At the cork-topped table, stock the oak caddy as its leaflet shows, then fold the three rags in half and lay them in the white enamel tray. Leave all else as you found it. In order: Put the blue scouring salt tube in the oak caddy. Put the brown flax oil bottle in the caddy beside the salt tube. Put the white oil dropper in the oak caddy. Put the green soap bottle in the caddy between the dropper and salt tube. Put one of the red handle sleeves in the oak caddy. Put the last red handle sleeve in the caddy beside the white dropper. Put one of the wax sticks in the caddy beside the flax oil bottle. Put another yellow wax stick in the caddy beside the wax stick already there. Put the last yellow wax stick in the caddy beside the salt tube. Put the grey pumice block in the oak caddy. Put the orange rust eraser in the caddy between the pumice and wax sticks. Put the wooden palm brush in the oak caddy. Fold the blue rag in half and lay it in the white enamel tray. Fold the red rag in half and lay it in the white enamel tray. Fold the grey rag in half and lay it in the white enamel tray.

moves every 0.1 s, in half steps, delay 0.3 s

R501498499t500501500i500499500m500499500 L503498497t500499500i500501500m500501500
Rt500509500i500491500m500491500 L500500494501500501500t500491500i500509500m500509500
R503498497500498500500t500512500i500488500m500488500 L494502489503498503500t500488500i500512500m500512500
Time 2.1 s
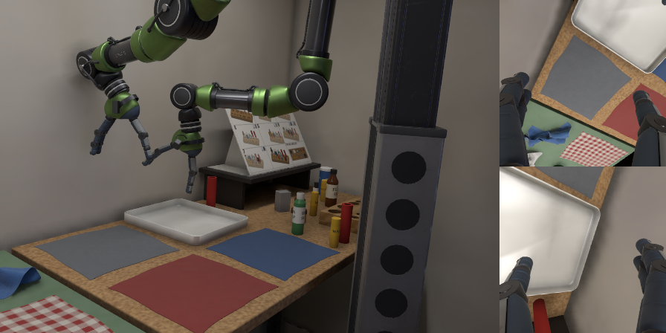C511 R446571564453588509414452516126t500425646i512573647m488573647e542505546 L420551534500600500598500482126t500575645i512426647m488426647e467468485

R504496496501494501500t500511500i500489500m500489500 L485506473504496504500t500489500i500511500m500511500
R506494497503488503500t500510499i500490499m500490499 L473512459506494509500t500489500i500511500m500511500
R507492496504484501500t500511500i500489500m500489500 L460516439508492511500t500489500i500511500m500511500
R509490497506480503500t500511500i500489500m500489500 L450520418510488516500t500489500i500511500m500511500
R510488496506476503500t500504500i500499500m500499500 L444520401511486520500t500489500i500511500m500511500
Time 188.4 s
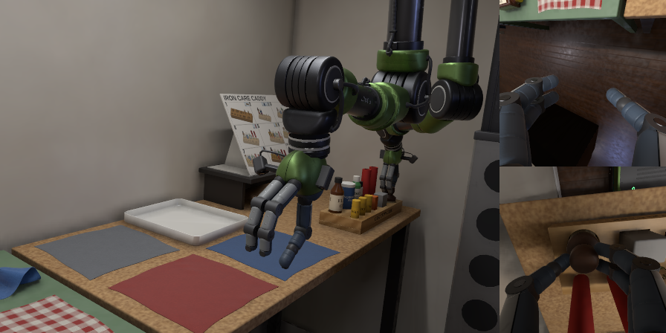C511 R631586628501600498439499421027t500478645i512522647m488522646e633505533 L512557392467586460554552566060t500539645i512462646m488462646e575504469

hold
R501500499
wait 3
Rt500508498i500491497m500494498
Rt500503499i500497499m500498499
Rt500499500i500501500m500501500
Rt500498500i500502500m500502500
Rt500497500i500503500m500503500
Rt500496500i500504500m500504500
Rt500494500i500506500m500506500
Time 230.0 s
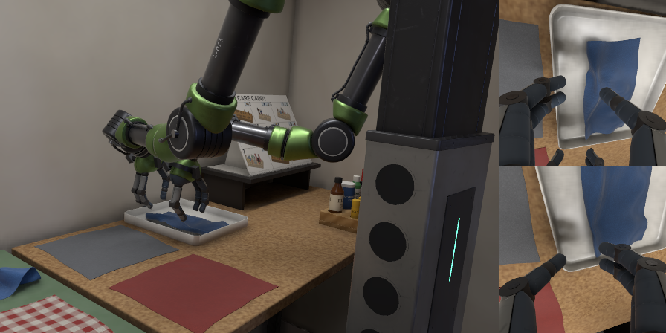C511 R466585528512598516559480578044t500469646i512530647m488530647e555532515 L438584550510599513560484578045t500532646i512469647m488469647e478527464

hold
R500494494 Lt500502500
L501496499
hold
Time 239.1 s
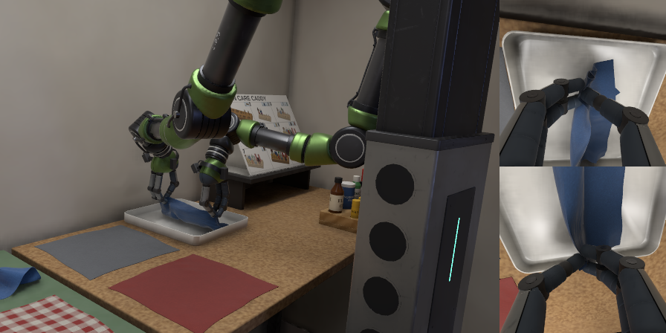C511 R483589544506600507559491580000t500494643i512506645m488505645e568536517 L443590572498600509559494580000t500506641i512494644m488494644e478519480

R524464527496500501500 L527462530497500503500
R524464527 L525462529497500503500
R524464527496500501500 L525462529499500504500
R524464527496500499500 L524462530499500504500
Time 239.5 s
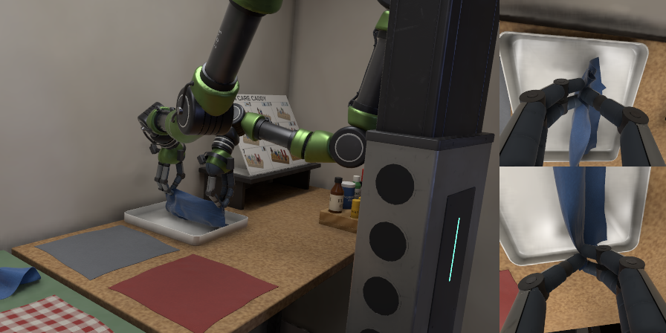C511 R487584549506600504559493580000t500494643i512506645m488505645e569536518 L447584577496600507559496580000t500506641i512494644m488494644e479517483

R522464526494500500500 L524464530497500503500
R522464526 L524464530497500503500
R521466527497502500500 L524466527497500503500
R521468524497500500500 L522466526
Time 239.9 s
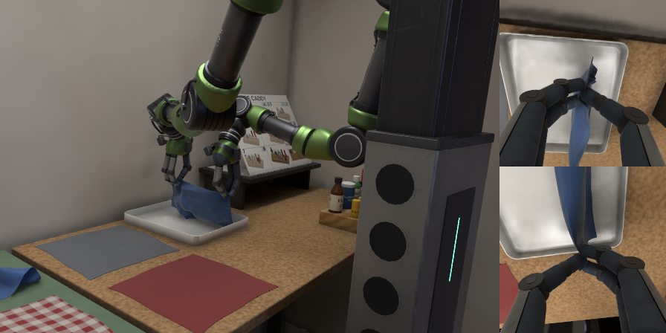C511 R491577554506600501559496581000t500494643i512506645m488505645e569536520 L451578583494600506559499580000t500506641i512494644m488494644e480515487

R517472520497500500500 L520472520499500501500
R514478514497500500500 L517476517499500501500
R510484510 L511482511
R507488507 L507488507
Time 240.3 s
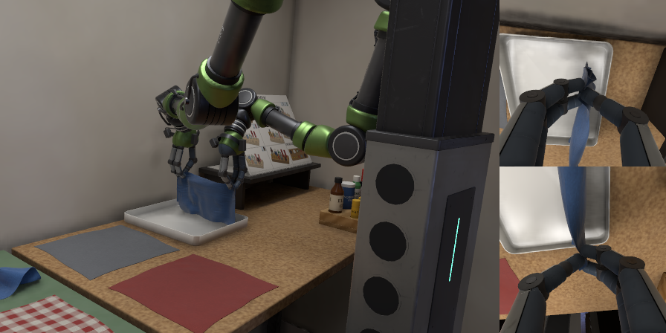C511 R494572558505600499559497580000t500494643i512506645m488505645e568535521 L454573587493600504559501580000t500506641i512494644m488494644e481512491

hold
hold
hold
hold
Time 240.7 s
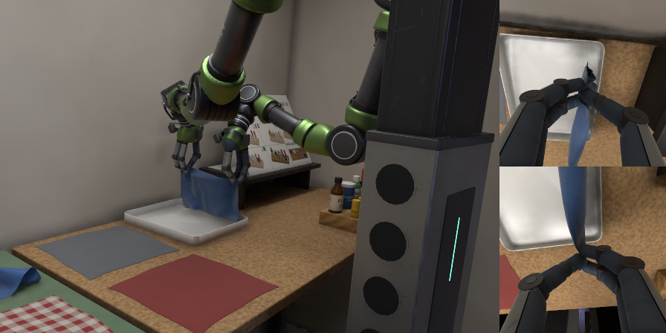C511 R495570560505600498560498580000t500494643i512506645m488505645e568535522 L456571589492600504559502580000t500506641i512494644m488494644e482511492

hold
hold
hold
hold
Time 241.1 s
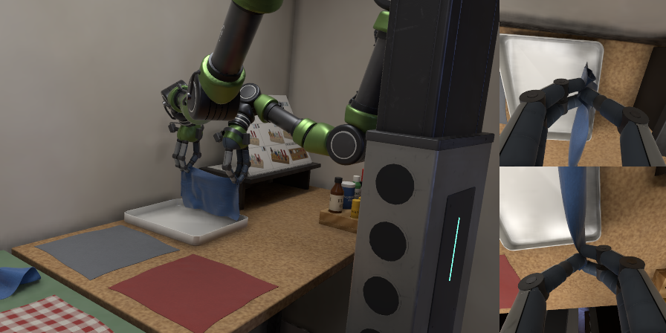C511 R495570560506600498560498580000t500494643i512506645m488505645e568535522 L456570589492600504559502580000t500506641i512494644m488494644e482510493

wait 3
R500500497 L500500497500500503500
R499504499 L497502497
R494508500 L496506499504500504500
R492512500501500501500 L493510501506500506500
R487516498503500500500 L490516501510500507500
R484522498506502500500 L487522498511500509500
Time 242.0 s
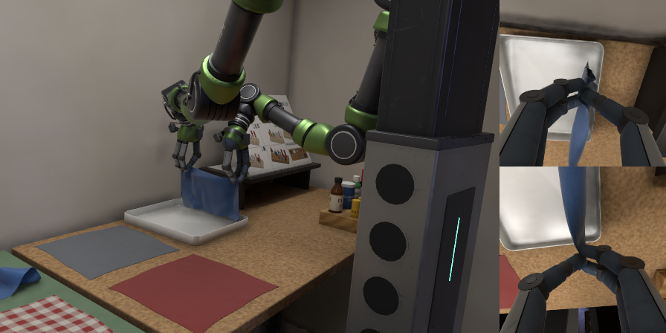C511 R495570560506600498560498580000t500494643i512506645m488505645e568535522 L455571589491600504559502580000t500506641i512494644m488494644e482511492

R482526493507502499500 L485526493513500504500
R482528487510500496500 L482528487514500500500
R480530480511500494500 L482528481513500496500
R480530477511500492500 L480530477513500493500
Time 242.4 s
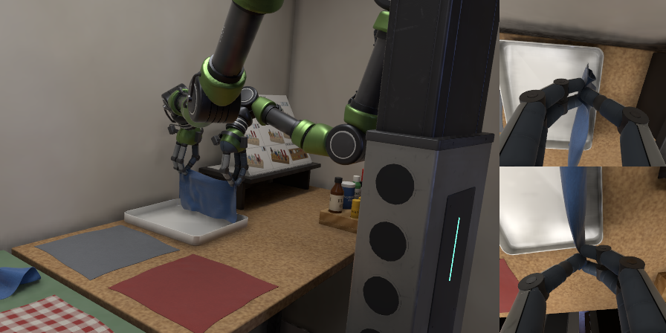C511 R492574560506600501560496580000t500494643i512506645m488505645e567535522 L453574590487599509559500580000t500506641i512494644m488494644e482513490

R482528476511500492500 L480528474511500492500
R483528474511500492500 L482528473511500492500
R483528474511500492500 L482528473511500492500
R483528474511500492500 L483528474511500492500
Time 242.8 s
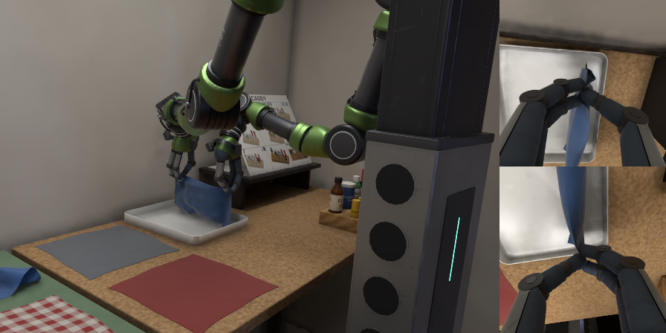C511 R490579558509599506560490579000t500494643i512506645m488505645e566535521 L451579588490598516559494580000t500506641i512494644m488494644e481516485

R483528474511500492500 L483530474511500492500
R483528474513500493500 L483530474511500492500
R483530474513500493500 L483528474513500490500
R483528474513500493500 L482528473513500490500
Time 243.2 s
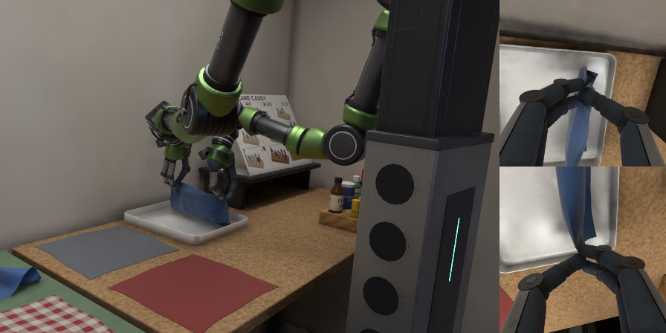C511 R487583554514598512559482579000t500494643i512506645m488505645e565535520 L448583584494597522559486580000t500506641i512494644m488494644e480519481

R482528473513500490500 L482526473514500492500
R482528473513500490500 L482528473514500492500
R482528473513500490500 L482528473513500490500
R482528473513500490500 L482526473513500490500
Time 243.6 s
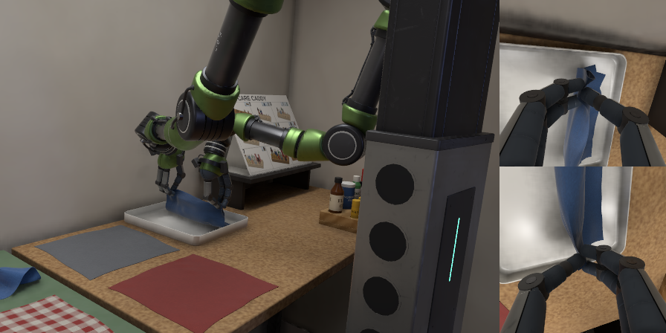C511 R484588550519596519558474577000t500494643i512506645m488505645e563535518 L445588580500596528558477578000t500506641i512494644m488494644e478521477

R482526473513500490500 L482526473514500489500
R482526473513500490500 L482524473514500489500
R483526472513500490500 L482524473514500489500
R483524472514500492500 L482522473513500490500
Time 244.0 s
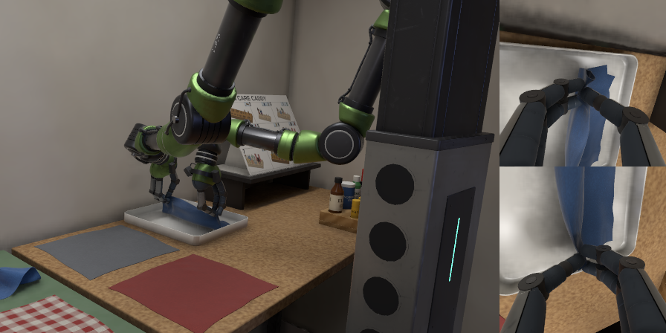C511 R481594546525593527556463574000t500494643i512506645m488505645e559534517 L441594575505593536556467576000t500506641i512494644m488494644e476522474

R485522473513500493500 L483522472511500492500
R485520473511498492500 L485518473511500492500
R486516477510498493500 L486514477510500493500
R489514480509500494500 L489512480509500494500
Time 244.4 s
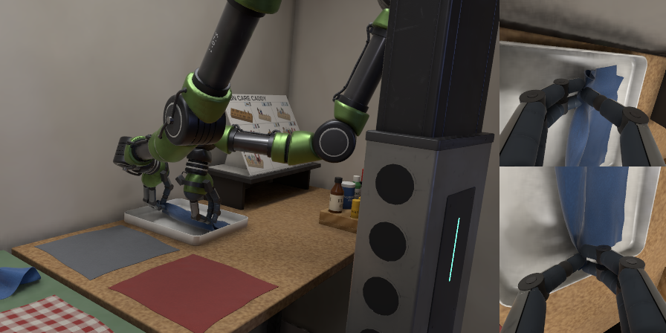C511 R478598542530589534554455571000t500494643i512506645m488505645e555532516 L438598571511589543554458573000t500506641i512494644m488494644e473522472

R493510484 L492508486
L496504490
R500502494501500499500 L500502494501500499500
hold
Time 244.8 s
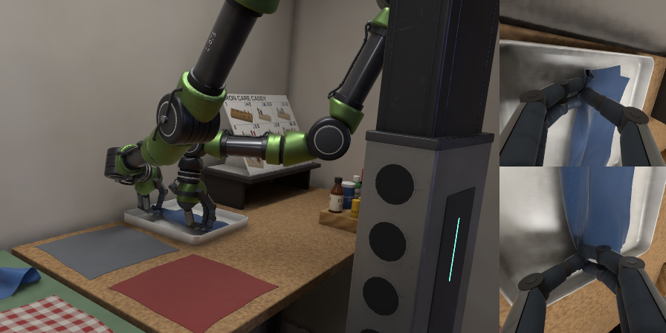C511 R476600539533586538552450569000t500494643i512506645m488505645e551531515 L436600568514587548553453571000t500506641i512494644m488494644e471521471

R501500499
hold
hold
hold
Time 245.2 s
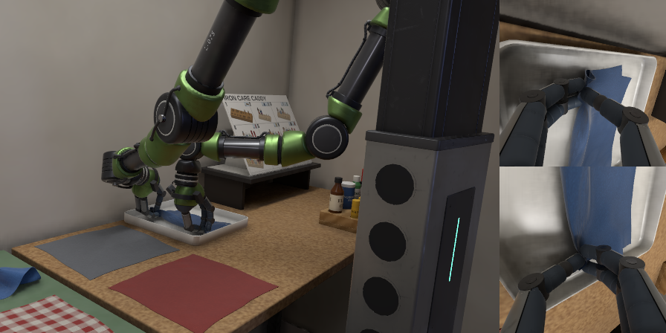C511 R475601538534586539552449568000t500494643i512506645m488505645e550531514 L436601568514586548552452570000t500506641i512494644m488494644e470521471

hold
L503496500
hold
L506498500
L504498499
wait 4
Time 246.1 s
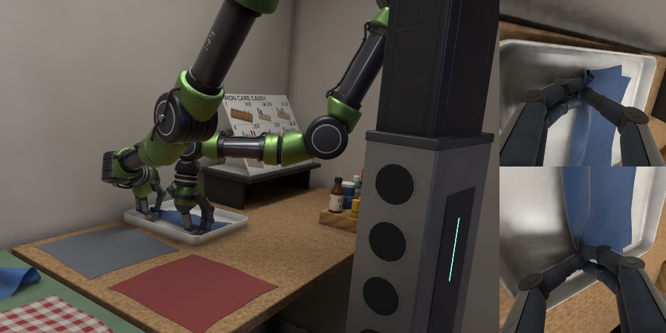C511 R475601538534586539552448569000t500494643i512506645m488505645e550531514 L436601568515586548552452570000t500506641i512494644m488494644e470521471

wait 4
R501498499499500501500 L501498499
R500498497497500503500 L500498497499500501500
R497498494496500504500 L497496494496500504500
R494496491494500506500 L496496493494500506500
R493496490493500507500 L496494490491500508500
R492496489490500507500 L493494487491500508500
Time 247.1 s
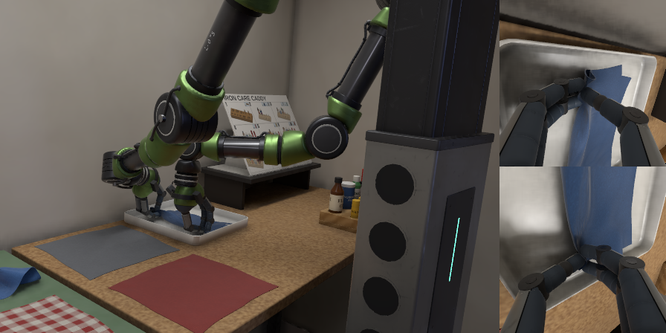C511 R475601538533586538552450569000t500494643i512506645m488505645e550531515 L436601567514587548552452570000t500506641i512494644m488494644e470521471

R490496487489500508500 L492494489490498510500
R490496487489500508500 L490494487490498510500
R490496487490500507500 L492496489490500510500
R492496489490500507500 L494496489491500508500
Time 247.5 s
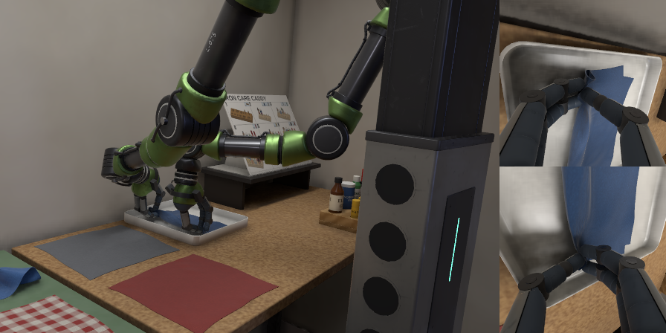C511 R473600536530589533554455571000t500494643i512506645m488505645e551531515 L434600566510589544554458573000t500506641i512494644m488494644e472522469

R494496491 L496496493
R497496494496500504500 L497498494496500504500
hold
hold
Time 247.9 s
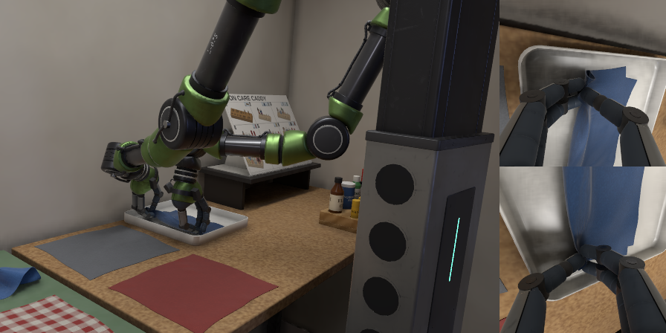C511 R472600534527592529555461574000t500494643i512506645m488505645e551531515 L433600564506592539556464575000t500506641i512494644m488494644e474524468

R501500499
hold
hold
R501498499
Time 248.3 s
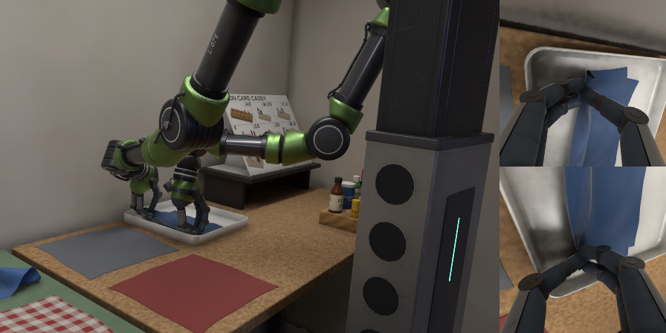C511 R471600533526593528556463574000t500494643i512506645m488505645e551531515 L432600564505592538556466575000t500506641i512494644m488494644e474524468

hold
R501498499499500501500t500513494i500489496m500491496 Lt500489495i500509496m500508496
Rt500505498i500496499m500498499 L501496499499500501500t500497499i500503499m500502499
R503498500497500503500t500493502i500506501m500507501 L501496499497500503500t500507503i500494502m500494502
R501496499494500506500t500490503i500509502m500510502 L501496499494500506500t500510504i500491502m500491503
R501496499493500507500t500487503i500512502m500513502 L503496497493500507500t500514504i500488502m500488503
R501496499490500507500t500492501i500508501m500508501 L503496497491500508500t500508502i500492501m500492501
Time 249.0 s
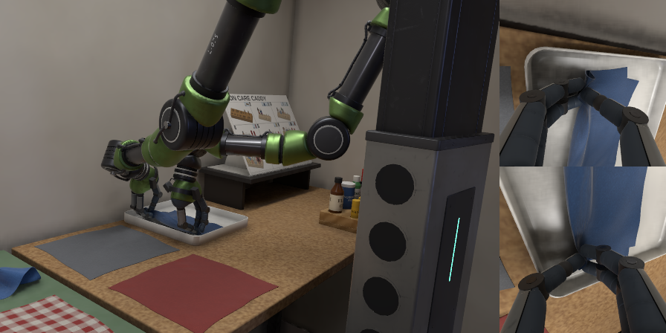C511 R471600533525593527556463574000t500493643i512506645m488506645e552531515 L432600563505593538556466575000t500506642i512493645m488493644e474524468

R501496499490500507500t500494500i500506500m500506500 L503494497490500507500t500506500i500494500m500494500
R501496499490500507500 L501496499490500507500
R501496499493500507500t500496500i500504500m500504500 L501494499491500506500t500504500i500496500m500496500
R501498499494500506500 L501496499494500506500
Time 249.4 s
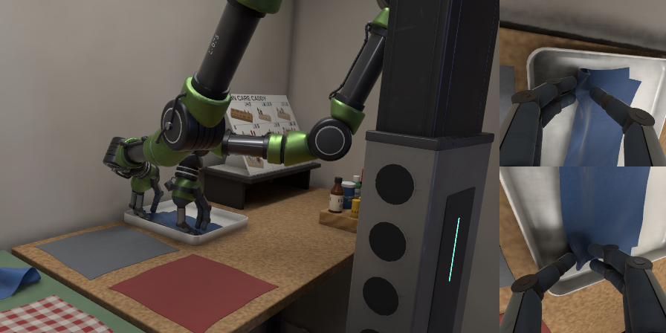C511 R471600533522595523557468576019t500481646i512517647m488517647e553532516 L432599563501594534558472577019t500519646i512482647m488482647e475524468

hold
R501498499
hold
hold
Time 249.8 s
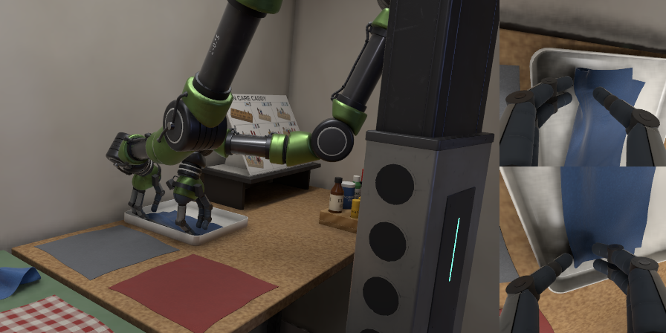C511 R471599533519596519558474577026t500477646i512521647m488521647e555532516 L432599563498595530558477578027t500523646i512478647m488479647e476524469

R504496501499500501500 L503496500499500501500
R507492501 L503494503
R514484503496500504500 L504490504496498504500
R520476506494500506500 L504486507496498507500
R528466509491500508500 L506482509494498511500
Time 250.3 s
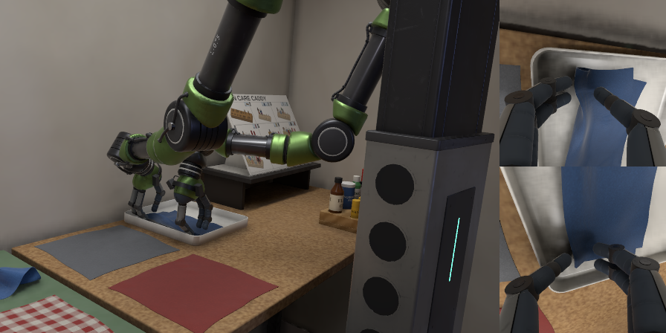C511 R471599533518597518558475577027t500477646i512521647m488522647e555533516 L432599563497596529559478578028t500523646i512478647m488478647e476524469

R534460512490500510500 L506480511491498514500
R539458514487498513500 L508480517489498517500
R542460517486498511500 L510482521487498521500
R544466516484498513500 L511488528486498525500
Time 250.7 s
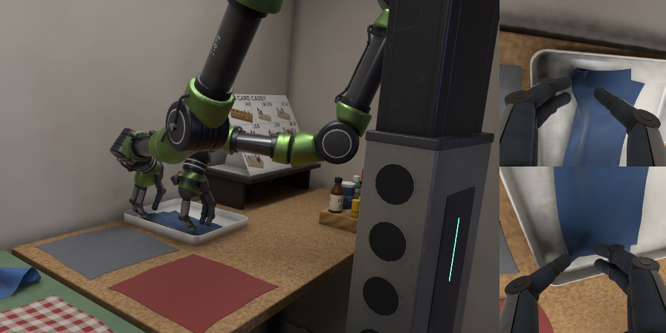C511 R474595534515598515559479578027t500477646i512521647m488522647e560534516 L432597564493596526559482579028t500523646i512478647m488478647e477525469

R541472513484500513500 L512496530483498528500
R541478513486500514500 L514500534483500531500
R538482513486500514500 L515504535481500532500
R539486514486500514500 L517506540481502532500
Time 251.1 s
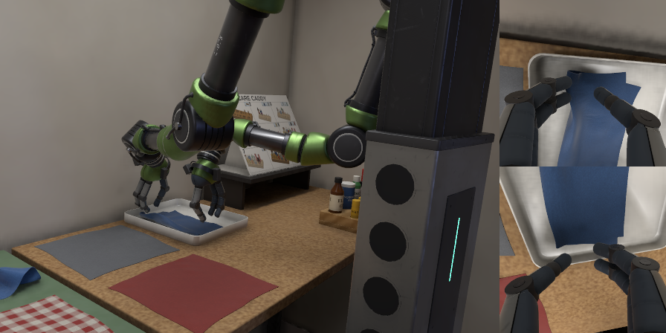C511 R480589537507599507559490580027t500477646i512521647m488522647e568536515 L433595568482597519559495581028t500523646i512478647m488478647e480524473

R541488513484500513500 L517512540483502531500
R535490513 L514516534487502524500
R530490510493500507500 L511520526491502517500
L507520513
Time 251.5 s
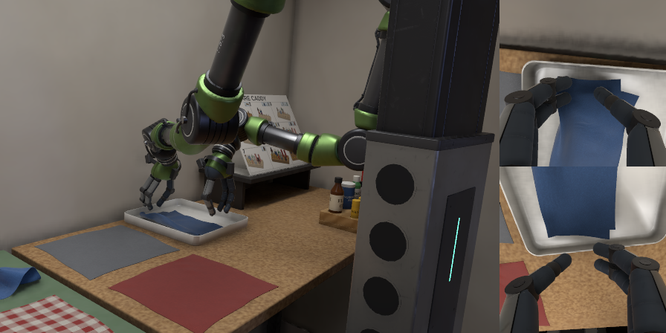C511 R486586539499600498560502580027t500477646i512521647m488522647e575537514 L435596574465593508558515580028t500523646i512478647m488478647e482520481

R510494502 L503516506
R504496499
hold
hold
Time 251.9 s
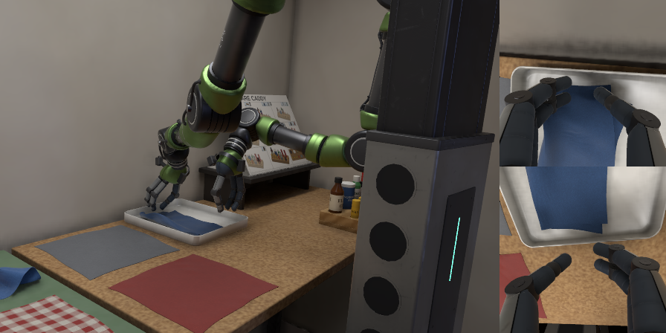C511 R490585541495600494559508580027t500477646i512521647m488522647e578537513 L436599578457590504557524578028t500523646i512478647m488478647e483515487

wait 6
L500500497
hold
L499502496
L499502499
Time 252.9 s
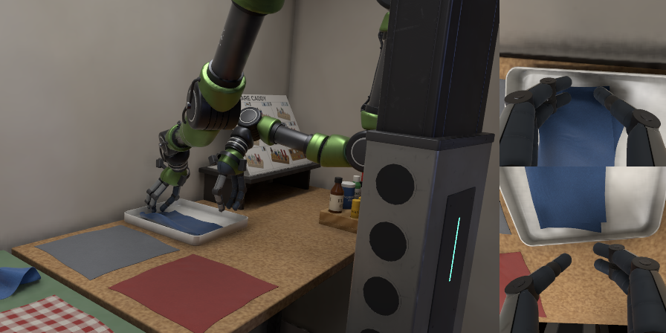C511 R491585541496600494559507580027t500477646i512521647m488522647e578537513 L436600578457590504557524578028t500523646i512478647m488478647e482515487

L499502499
L499502499
L499502499
hold
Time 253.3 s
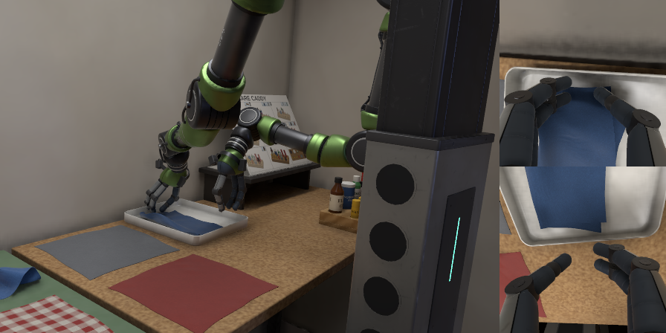C511 R491585541496600494559507580027t500477646i512521647m488522647e578537513 L436601578457590504557524578028t500523646i512478647m488478647e482515488

L500502497
hold
L503502500
L504502501t500501500
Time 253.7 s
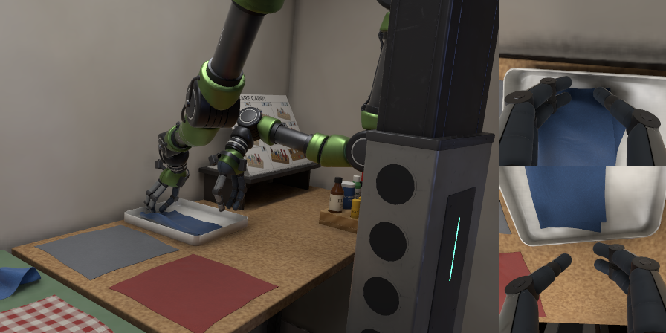C511 R491585541496600494559507580027t500477646i512521647m488522647e578537513 L436601578457590504557524578027t500522645i512478647m488478647e482514488

L508502503
L511502506
L513504507t500503501
L513504507t500504501
L513504507
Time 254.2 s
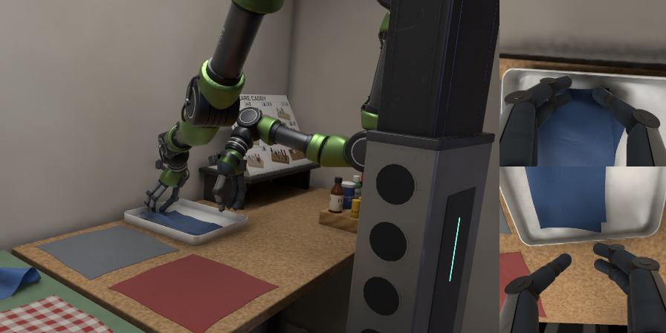C511 R491585541496600494559507580027t500477646i512521647m488522647e578537513 L436601579456590504557524578026t500521645i512478647m488478647e482513489

L513504507t500506502
L513506507t500507502
L514506506
L515506507t500509502
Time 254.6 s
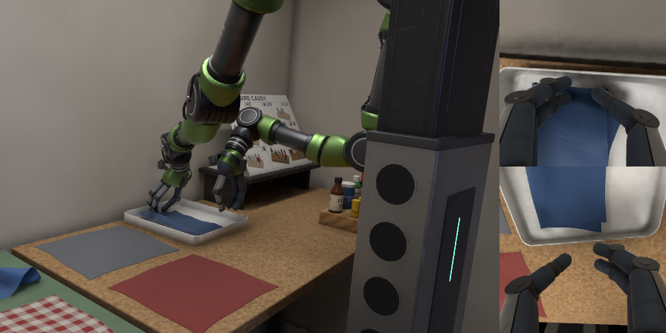C511 R491585540496600494559507580027t500477646i512521647m488522647e578537513 L438601581456590504557524578025t500520644i512478647m488478647e482511492

L515506507
L515506507t500510503
L514506503t500511503
L513506502
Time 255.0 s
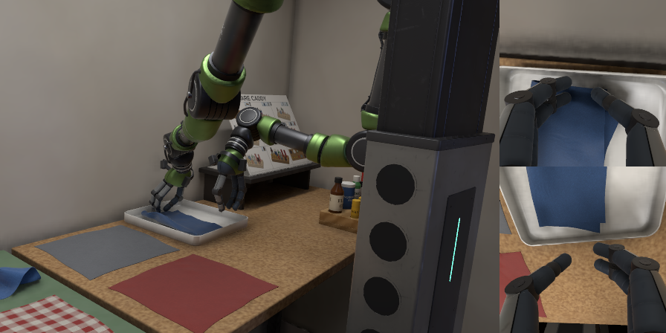C511 R491585540496600494559507580027t500477646i512521647m488522647e578537513 L439602583456590505557524578025t500520644i512478647m488478647e482509494

L510508499t500512503
L509508497
Lt500513503
hold
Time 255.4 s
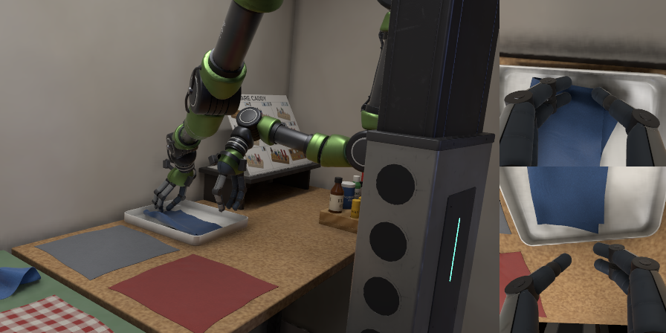C511 R491585540496600494559507580027t500477646i512521647m488522647e577537513 L441601584456590505557524579025t500520645i512478647m488478647e482507496

Lt500514503
Lt500515504
hold
Lt500515504
L506504492499498499500t500515503
L506500489499498496500t500515503
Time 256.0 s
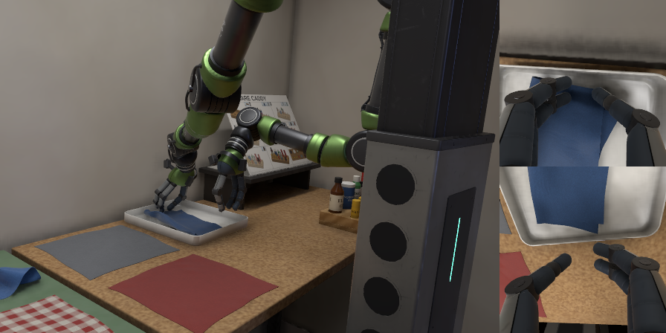C511 R491585540496600494559507580027t500477646i512521647m488522647e577537513 L441601585456590505557523579026t500521645i512478647m488478647e482507497

L506488486500498492500t500515502
L507476482500498489500
L507466479503498486500t500508501
L504458482503498486500t500496500
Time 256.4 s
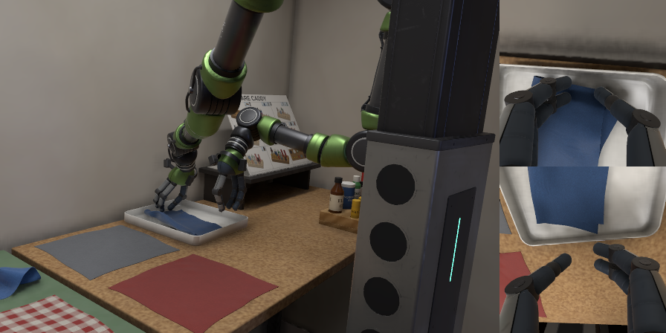C511 R491585541496600494559507580027t500477646i512521647m488522647e577537513 L441601584457590505557523579031t500526647i512478647m488478647e483509494

L504462484504500487500t500489498
L504472490503500492500t500489498
Lt500492498
L501492496
